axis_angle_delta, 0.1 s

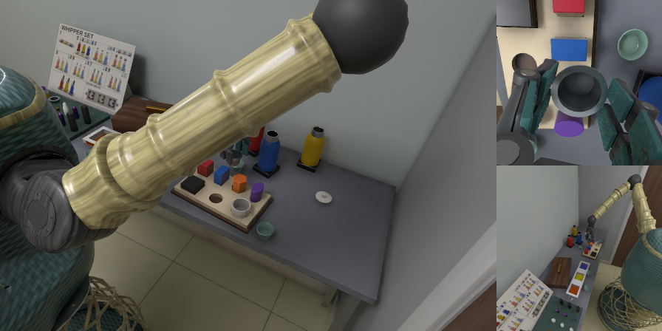R 577 -255 155, 3 1 -100, 96 -29 2, 54. Base. Camera -137 -627 765, 71 32 -63, 48 -87 10

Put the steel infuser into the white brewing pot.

position: -3.7 -3.6 -0.4; rotation: -0.62 0.79 -0.05 0.5; gripper: 4.3
base: 0.0 0.0 0.0
